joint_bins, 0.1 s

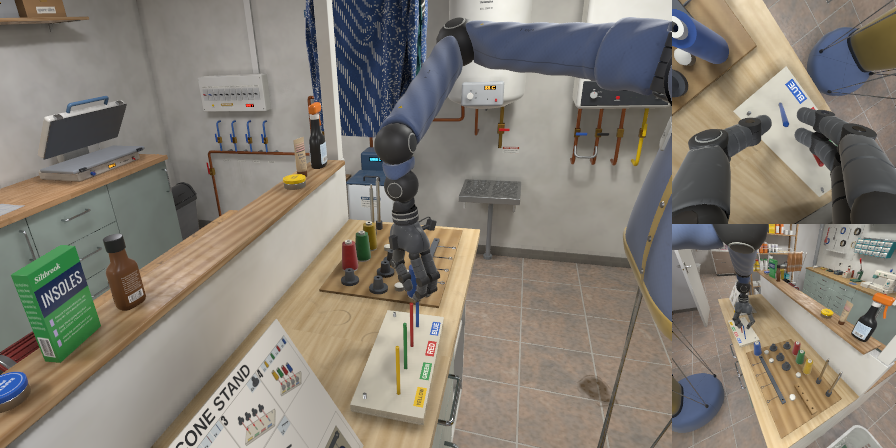R joints 98 39 -120 122 -67 -1 30, 578 -190 997, -11 0 -99, -76 65 8, 32, tips 0 -28 177, 15 26 178, -15 26 178. Torso joints 884. Base. Camera 376 784 1600, 35 -85 -39, -94 -35 -7

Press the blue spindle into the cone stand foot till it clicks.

128 128 128 128 128 128 128 53 128 128 128 128 128 128 128 128 128 128 128 128 128
